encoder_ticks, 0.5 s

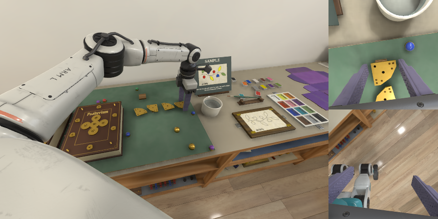R joints 152 67 -116 119 -55 107 -119, 311 -309 295, 0 0 -100, -17 -98 0, 128. L joints 94 16 -111 51 106 -77 -19, 612 166 32, 0 0 -100, -78 -62 0, 67. Torso joints 331. Base. Head 27 46. Camera 142 37 482, 62 32 -72, 46 -89 0
3781,2814,725,3396,1427,3269,698,128,3120,2229,784,2629,3254,1172,1834,67,331,0,0,2048,2356,2571

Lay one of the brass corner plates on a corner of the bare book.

3781,2814,725,3396,1427,3269,698,128,3120,2228,785,2629,3254,1172,1835,43,331,0,0,2048,2356,2571
